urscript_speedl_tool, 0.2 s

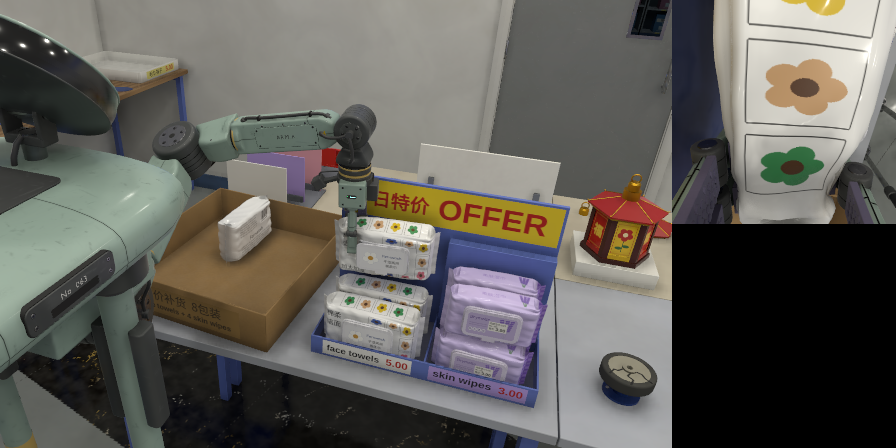R 54 575 991, 3 100 5, -16 6 -98, 43. Base. Camera 1570, 1 48 88, 100 -3 0

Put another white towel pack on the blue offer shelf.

speedl(in_tool([0.014, -0.047, 0.107, 0.00, 0.00, 0.00]), a=5)
rq_move(178)
set_base([0.000, 0.000, 0.00])
